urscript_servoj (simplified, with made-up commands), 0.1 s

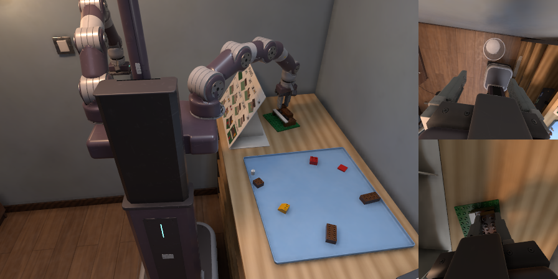R joints 47 70 15 44 8 48 -71, 450 -580 66, 10 4 -99, 31 -95 0, 31. L joints 5 31 19 93 0 37 -5, 477 225 197, 0 0 -100, 0 -100 0, 94. Torso joints 802. Base. Camera -866 -194 886, 79 0 -62, -3 -100 -4
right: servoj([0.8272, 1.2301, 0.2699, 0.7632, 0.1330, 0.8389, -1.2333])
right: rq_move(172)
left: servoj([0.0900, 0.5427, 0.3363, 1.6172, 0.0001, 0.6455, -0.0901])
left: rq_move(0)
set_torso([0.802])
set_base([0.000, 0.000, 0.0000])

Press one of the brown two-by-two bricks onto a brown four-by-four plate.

right: servoj([0.8259, 1.2470, 0.2640, 0.7513, 0.1320, 0.8404, -1.2312])
right: rq_move(254)
left: servoj([0.0893, 0.5444, 0.3361, 1.6153, -0.0002, 0.6458, -0.0891])
set_base([0.000, 0.000, -0.0002])
